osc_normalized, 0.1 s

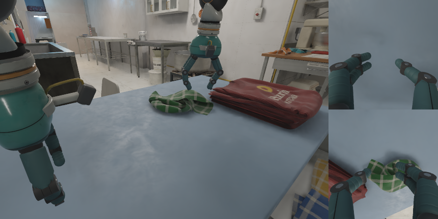R 517 -454 923, 9 -2 -100, 61 79 4, 51, tips 0 -34 146, 12 34 147, -12 34 147. L 419 -28 884, 10 -3 -99, -99 1 -10, 50, tips 0 34 145, 12 -33 146, -12 -33 147. Base. Head -37 26. Camera 181 -56 1077, 72 -54 -43, -60 -80 0

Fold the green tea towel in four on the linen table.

[0.001, -0.020, -0.023, -0.001, 0.014, -0.118, 0.30, 0.000, -0.010, 0.006, 0.000, -0.007, 0.006, 0.000, -0.007, 0.006, 0.000, 0.000, 0.000, 0.000, 0.000, 0.000, 0.21, 0.000, 0.000, 0.000, 0.000, 0.000, 0.000, 0.000, 0.000, 0.000, 0.000, 0.000, 0.000, 0.000, 0.000]
